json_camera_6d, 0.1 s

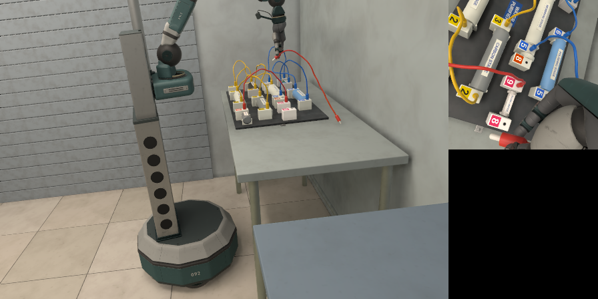R 245 -433 1594, -5 98 -21, 35 21 91, 2, tips 16 35 124, 16 58 125, 7 45 63. Base. Camera 1371, -10 -92 -39
{"arm": {"position": [0.245, -0.433, 1.594], "rotation": [-0.934, 0.031, 0.355, 0.353, 0.211, 0.912], "gripper": 0.002, "thumb": [0.016, 0.035, 0.124], "index": [0.016, 0.058, 0.125], "middle": [0.007, 0.045, 0.063]}, "base": [0.000, 0.000, 0.000]}

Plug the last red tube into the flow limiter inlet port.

{"arm": {"position": [0.267, -0.446, 1.628], "rotation": [-0.837, 0.183, 0.516, 0.536, 0.089, 0.839], "gripper": 0.000, "thumb": [0.018, 0.049, 0.120], "index": [0.018, 0.044, 0.120], "middle": [0.007, 0.045, 0.063]}, "base": [0.000, 0.000, 0.000]}
